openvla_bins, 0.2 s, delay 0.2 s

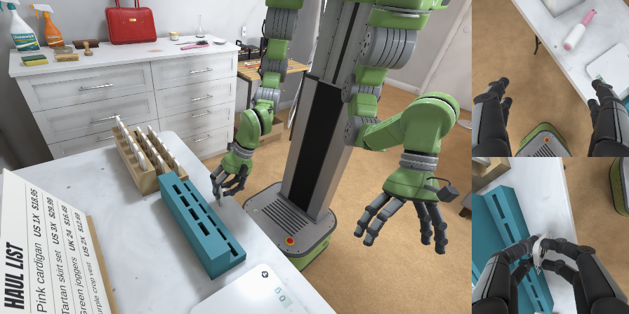R -36 110 794, -36 81 46, 87 11 48, 3, tips 18 -25 148, 18 -6 134, -18 -7 134, -18 -27 148. L 335 170 513, -13 98 15, -99 -13 -5, 126, tips 18 74 147, 18 -74 147, -18 -74 147, -18 74 147. Base. Camera 611, 6 -80 -60

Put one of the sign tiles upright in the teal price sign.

131 119 110 129 127 127 0 128 128 128 128 128 128 128 128 128 128 128 128 128 128 128 128 128 128 255 128 128 128 128 128 128 128 128 128 128 128 128 128 128 128
